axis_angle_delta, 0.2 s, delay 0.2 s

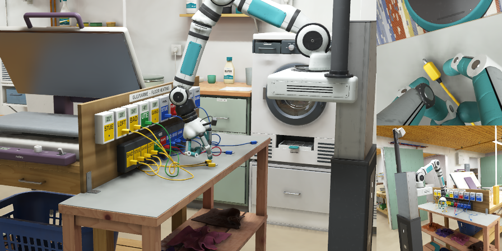R 434 42 48, -39 -15 -91, 85 33 -42, 39, tips 0 28 101, 19 -6 146, 16 22 108, -16 22 108, -20 -6 146. Base. Camera -346 2102 562, 38 -91 -18, -92 -38 0

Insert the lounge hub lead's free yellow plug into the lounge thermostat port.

position: 0.2 -0.8 -0.7; rotation: -0.04 0.05 1.00 2.2; gripper: 3.9; thumb: 0.0 0.0 0.0; index: 0.0 0.0 0.0; middle: 0.0 0.0 0.0; ring: 0.0 0.0 -0.1; little: 0.0 0.0 0.0
